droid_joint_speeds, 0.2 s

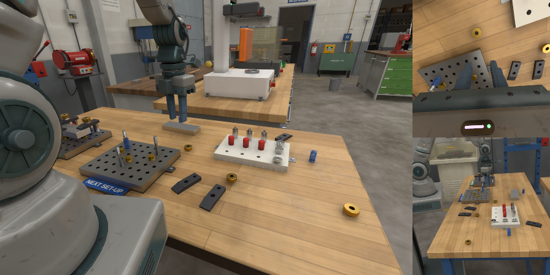R joints 4 21 -7 120 4 39 15, 476 -74 141, 0 0 -100, -48 -88 0, 33. Torso joints 542. Base. Camera -71 -238 342, 89 13 -44, 13 -99 -3

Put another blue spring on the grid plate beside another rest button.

[0.58, 0.17, -0.04, -0.25, 0.08, 0.10, -0.72, 0.70, 0.000, 0.000, 0.000, 0.00]
